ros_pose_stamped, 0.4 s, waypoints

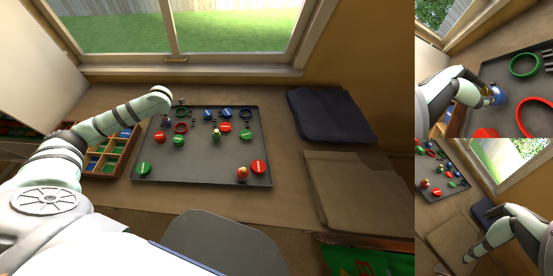R 298 -364 342, -1 0 -100, 92 39 -1, 81, tips 13 -10 103, 18 89 104, 3 90 105. L 506 383 63, 0 1 -100, -54 -84 -1, 7, tips 13 -25 105, 13 -54 105, 6 -36 62. Camera 158 26 548, 51 22 -83, 32 -95 -6
right_pose: {position: {x: 0.2980, y: -0.3636, z: 0.3418}, orientation: {x: -0.554, y: -0.832, z: 0.003, w: 0.002}}
right_gripper: {position: 0.0806}
right_thumb: {thumb_x: 0.0126, thumb_y: -0.0104, thumb_z: 0.1033}
right_index: {index_x: 0.0178, index_y: 0.0890, index_z: 0.1043}
right_middle: {middle_x: 0.0034, middle_y: 0.0896, middle_z: 0.1053}
left_pose: {position: {x: 0.5061, y: 0.3830, z: 0.0629}, orientation: {x: -0.960, y: 0.280, z: 0.000, w: 0.003}}
left_gripper: {position: 0.0071}
left_thumb: {thumb_x: 0.0129, thumb_y: -0.0254, thumb_z: 0.1047}
left_index: {index_x: 0.0129, index_y: -0.0539, index_z: 0.1051}
left_middle: {middle_x: 0.0055, middle_y: -0.0364, middle_z: 0.0619}

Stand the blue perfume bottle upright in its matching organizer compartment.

right_pose: {position: {x: 0.2981, y: -0.3635, z: 0.3418}, orientation: {x: -0.554, y: -0.832, z: 0.003, w: 0.003}}
left_pose: {position: {x: 0.5059, y: 0.3831, z: 0.0807}, orientation: {x: -0.960, y: 0.280, z: 0.000, w: 0.003}}
left_gripper: {position: 0.0000}
left_thumb: {thumb_x: 0.0138, thumb_y: -0.0384, thumb_z: 0.1013}
left_index: {index_x: 0.0141, index_y: -0.0429, index_z: 0.1019}
left_middle: {middle_x: 0.0055, middle_y: -0.0364, middle_z: 0.0579}
